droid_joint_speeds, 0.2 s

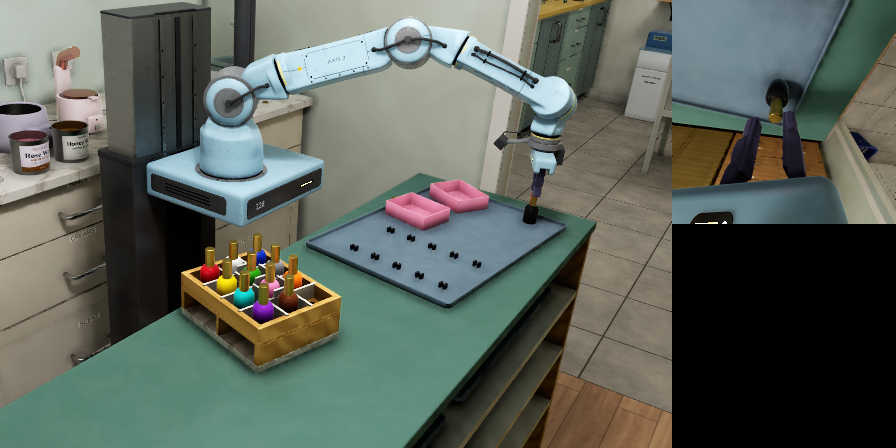R joints -32 64 -21 50 -4 83 -32, 692 280 968, 0 0 -100, -39 92 0, 26. Torso joints 580. Base. Camera 1105 -1252 1524, -47 78 -41, 84 54 7

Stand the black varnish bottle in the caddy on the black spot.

[0.01, 0.06, 0.02, 0.05, 0.06, -0.14, 0.04, 0.64, 0.000, 0.000, 0.000, 0.00]
